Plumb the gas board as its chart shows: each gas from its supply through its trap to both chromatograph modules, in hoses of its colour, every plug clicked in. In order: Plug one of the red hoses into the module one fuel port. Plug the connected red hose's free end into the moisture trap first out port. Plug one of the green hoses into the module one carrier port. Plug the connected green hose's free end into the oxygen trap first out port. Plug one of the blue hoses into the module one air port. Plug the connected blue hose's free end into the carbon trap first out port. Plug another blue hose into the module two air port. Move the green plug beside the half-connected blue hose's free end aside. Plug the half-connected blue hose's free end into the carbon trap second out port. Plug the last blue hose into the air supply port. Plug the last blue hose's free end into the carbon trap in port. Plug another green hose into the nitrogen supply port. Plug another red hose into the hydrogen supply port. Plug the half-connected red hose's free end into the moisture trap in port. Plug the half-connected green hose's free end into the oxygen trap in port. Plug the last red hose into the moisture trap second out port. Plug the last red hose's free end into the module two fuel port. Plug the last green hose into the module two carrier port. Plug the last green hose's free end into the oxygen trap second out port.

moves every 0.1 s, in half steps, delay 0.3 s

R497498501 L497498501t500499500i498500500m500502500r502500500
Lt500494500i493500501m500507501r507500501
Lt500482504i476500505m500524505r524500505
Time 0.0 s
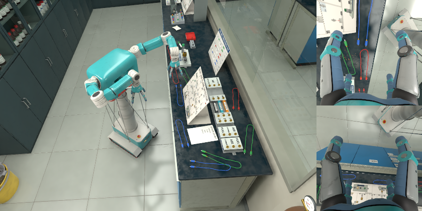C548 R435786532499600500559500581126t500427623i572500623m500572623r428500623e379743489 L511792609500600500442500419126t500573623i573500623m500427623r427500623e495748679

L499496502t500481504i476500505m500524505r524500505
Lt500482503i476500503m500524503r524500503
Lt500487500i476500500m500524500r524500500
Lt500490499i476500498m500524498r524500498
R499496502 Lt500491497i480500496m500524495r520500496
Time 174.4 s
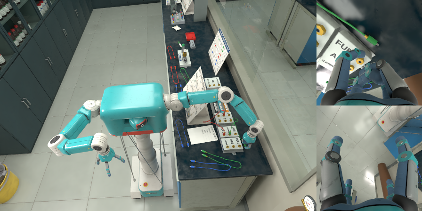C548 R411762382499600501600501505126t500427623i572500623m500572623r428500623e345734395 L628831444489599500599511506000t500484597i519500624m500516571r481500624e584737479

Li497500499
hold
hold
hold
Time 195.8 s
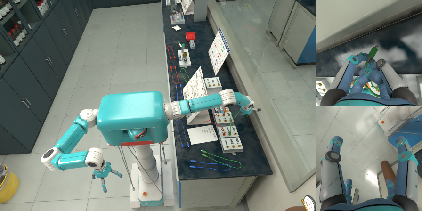C548 R410757360499600501600501503126t500427623i572500623m500572623r428500623e346730374 L646825513522593529544517412000t500483597i509500624m500517570r493500623e584730468

R500460500e503468499 L500460500e499462502
R499464502e501470498 L499464502e501464503
R499458502e503466499 L499460502e499460502
R499456502e503464499 L500458500e498458504
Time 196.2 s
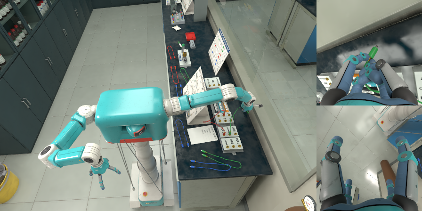C548 R410747360499600501600501503126t500427623i572500623m500572623r428500623e347722373 L646815513522593529544517412000t500483597i509500624m500516570r493500623e584720469

R500462500e503468499 L499460502e500462504
R500474500e501478498 L499474502e501470507
L500488500
hold
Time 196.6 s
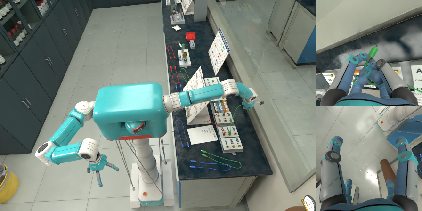C548 R410737360499600501600501503126t500427623i572500623m500572623r428500623e347715373 L646806513522593529544517412000t500483597i509500624m500516570r493500623e584712469

hold
hold
hold
L498496504503498503500
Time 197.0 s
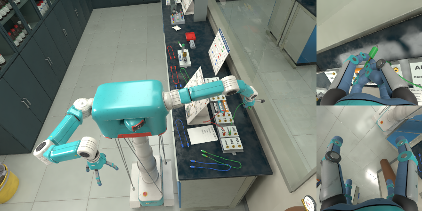C548 R410736360499600501600501503126t500427623i572500623m500572623r428500623e347713373 L646805513522593529544517412000t500483597i509500624m500516570r493500623e584710470

L495496507508496506500
L493498506510496508500
L493496506511496511500
L488496508513494514500
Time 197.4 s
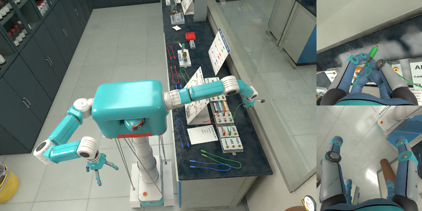C548 R410736360499600501600501503126t500427623i572500623m500572623r428500623e347713373 L645804513520593532545520413000t500483597i509500624m500516570r493500623e584710470

L479494509516492518500
L463490510523490527500
R499498502 L446484510528490538500
L429482505528490542500
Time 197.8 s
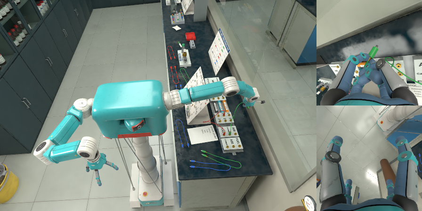C548 R410736360499600501600501503126t500427623i572500623m500572623r428500623e347713373 L643804515511591540546531417000t500483597i509500624m500516570r493500623e585712469

L418488500526494541500
L423520498520496535500
L438552498515498526500
L460568498509500515500
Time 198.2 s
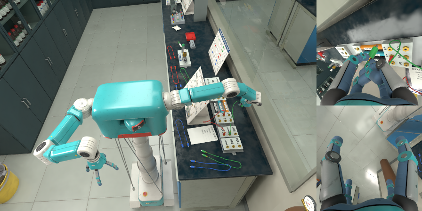C548 R410736360499600501600501503126t500427623i572500623m500572623r428500623e347713373 L629801517483580557539559429000t500483596i509500624m500516570r493500623e585712467

L481568499504500506500
L492556499
L496540500
L499522502
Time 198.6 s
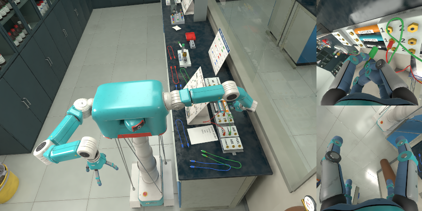C548 R410736360499600501600501503126t500427623i572500623m500572623r428500623e347713373 L617812517471570565530571436000t500483597i509500624m500516570r493500623e586723469

hold
L500498500
hold
hold
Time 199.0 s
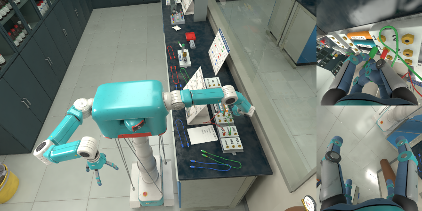C548 R410736360499600501600501503126t500427623i572500623m500572623r428500623e347713373 L617820517470570565529571436000t500483597i509500624m500516570r493500623e585729470

hold
L499496502498512499500
L497496501498522499500
L496494498500526500500
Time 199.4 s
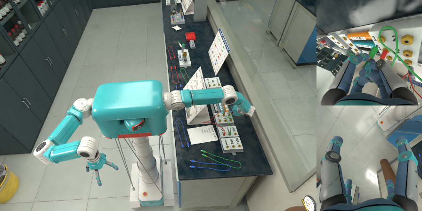C548 R410736360499600501600501503126t500427623i572500623m500572623r428500623e347713373 L617820517471570565529571436000t500483597i509500624m500516570r493500623e585729469

L498496499500526500500
L499498502500526500500
L497498503500524500500
L497496501500514500500
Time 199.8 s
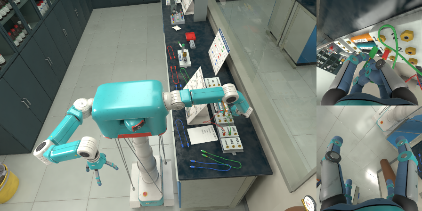C548 R410736360499600501600501503126t500427623i572500623m500572623r428500623e347713373 L616819516483571569517571432000t500483597i509500624m500516570r493500623e586723468

hold
hold
hold
L502498501500490500500
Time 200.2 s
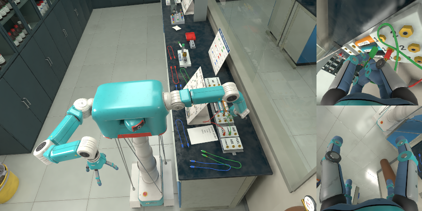C548 R410736360499600501600501503126t500427623i572500623m500572623r428500623e347713373 L616819517490570570509571430000t500483597i509500624m500516570r493500623e586720467

L502498501500478500500
L502500501500474500500
L502500501500474500500
L502498501500474500500
L502498501500476500500
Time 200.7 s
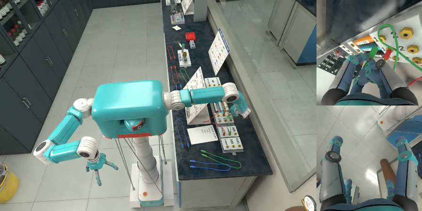C548 R410736360499600501600501503126t500427623i572500623m500572623r428500623e347713373 L616819516483570569517571432000t500483597i509500624m500516570r493500623e586723468

L502498501500486500500
L499498502
hold
hold
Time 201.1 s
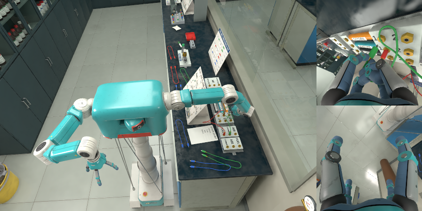C548 R410736360499600501600501503126t500427623i572500623m500572623r428500623e347713373 L617820516471570565529571436000t500483597i509500624m500516570r493500623e585728469

hold
L497506507
L493514512
L494516510
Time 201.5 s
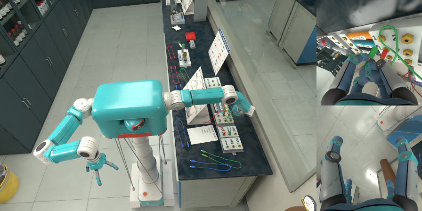C548 R410736360499600501600501503126t500427623i572500623m500572623r428500623e347713373 L616820516471570565529571436000t500483596i509500624m500516570r493500623e585728469

L499512502
L506508492
L514502482
L517498479
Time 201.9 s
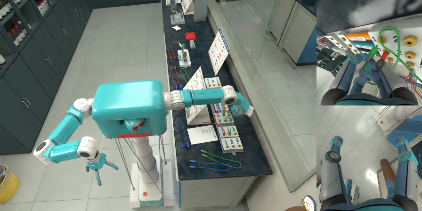C548 R410736360499600501600501503126t500427623i572500623m500572623r428500623e347713373 L615822518471570565529571436000t500483597i509500624m500516570r493500623e585731470

L515498480
L508498490
L503498499
L492498510
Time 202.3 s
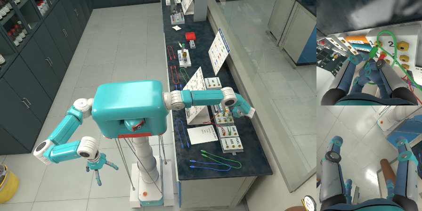C548 R410736360499600501600501503126t500427623i572500623m500572623r428500623e347713373 L618823514471570565529571436000t500483597i509500624m500517570r493500623e585734469

L485496520
L486494518
L489494511
L496494505
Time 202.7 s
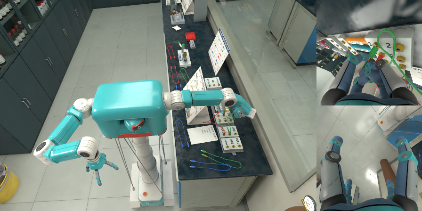C548 R410736360499600501600501503126t500427623i572500623m500572623r428500623e347713373 L618823515471570565529571436000t500483596i509500624m500516570r493500623e585733470

hold
hold
hold
L501502498503500503500
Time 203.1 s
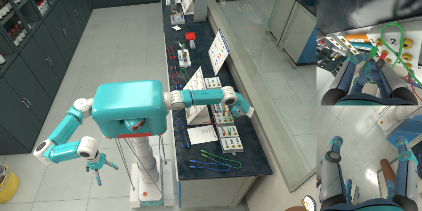C548 R410736360499600501600501503126t500427623i572500623m500572623r428500623e347713373 L616822517471570565529571436000t500483597i509500624m500516570r493500623e585731470

L502504496505500504500
L502506496505500504500
L503506499505500504500
L502506501503500503500
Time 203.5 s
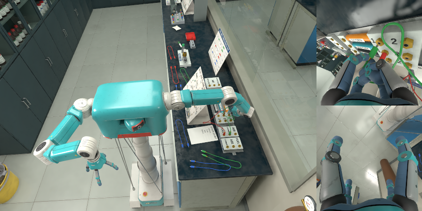C548 R410736360499600501600501503126t500427623i572500623m500572623r428500623e347713373 L616823517470569566528572437000t500483597i509500624m500517570r493500623e585733470

L500506500
Li497500499r500500501
Li495500498
Li494500497
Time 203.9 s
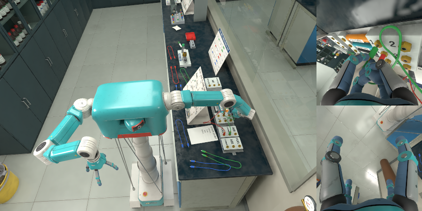C548 R410736360499600501600501503126t500427623i572500623m500572623r428500623e347713373 L617824516468566568527575439000t500483597i509500624m500516570r493500623e585737470

Li493500496r503500500
Li492500496r505500498
Li492500495r507500496
L500504500
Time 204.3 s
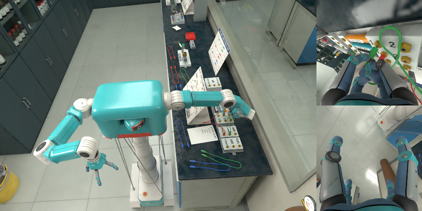C548 R410736360499600501600501503126t500427623i572500623m500572623r428500623e347713373 L617824516468566568527575439000t500483597i507500623m500516570r491500625e584737470

L501508498
L501512498
L498514499i499500500r503500499
L498516499r504500498
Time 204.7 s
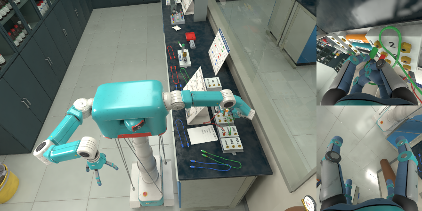C548 R410736360499600501600501503126t500427623i572500623m500572623r428500623e347713373 L617825516468566568527575439000t500483597i507500623m500517570r491500624e584738470

L501518498i498500501r506500498
L501520498i496500500r507500497
L498524499i495500499r508500496
Li492500497r509500496
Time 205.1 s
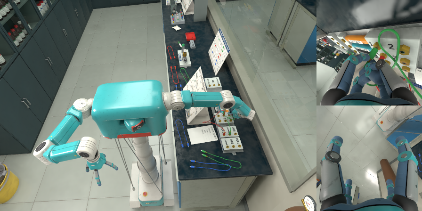C548 R410736360499600501600501503126t500427623i572500623m500572623r428500623e347713373 L617826516468566568527575440000t500483597i508500624m500516570r492500623e584740470

hold
hold
L492524499
hold
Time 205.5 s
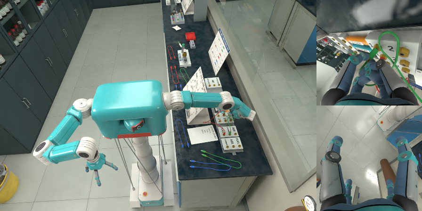C548 R410736360500600501600500503126t500427623i572500623m500572623r428500623e347713373 L618826516468565569527576440000t500483597i509500625m500517570r492500623e584742470

L489524500
L487526499
hold
L494518500
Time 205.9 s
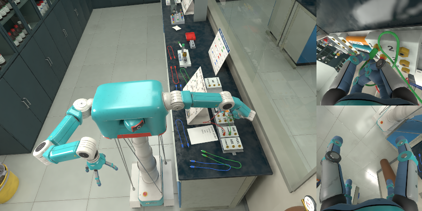C548 R410736360499600501600500503126t500427623i572500623m500572623r428500623e347713373 L617827516468566568527575440000t500483596i509500625m500516570r493500624e584741470

hold
hold
L494510500
L494502500
L493498501i497500498r501500499
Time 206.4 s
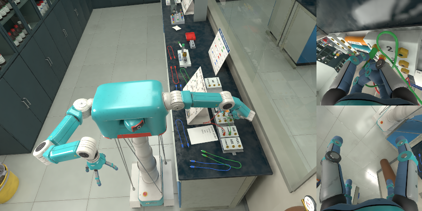C548 R410736360499600501600500503126t500427623i572500623m500572623r428500623e347713373 L617827516468566568527575440000t500483597i508500625m500516570r492500624e584741470

L495494502i495500496
hold
Li493500494r500500498
Li490500493
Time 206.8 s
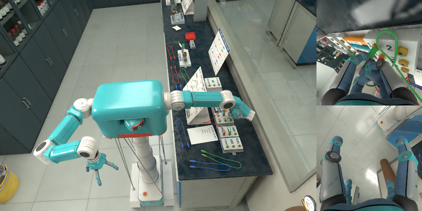C548 R410736360499600501600501503126t500427623i572500623m500572623r428500623e347713373 L617826516468566568527575439000t500483597i510500625m500517570r493500623e584738470

Li487500493r501500499
hold
Li503500500r497500500
Li510500500r490500500
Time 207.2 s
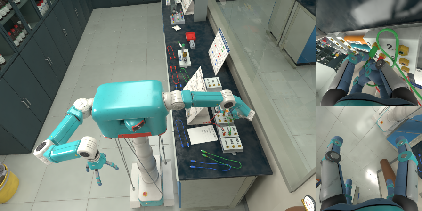C548 R410736360499600501600501503126t500427623i572500623m500572623r428500623e347713373 L617826516468567567527575439000t500483597i509500623m500516570r492500622e584738470

hold
Li510500499r490500499
Li507500500r494500500
Li503500500
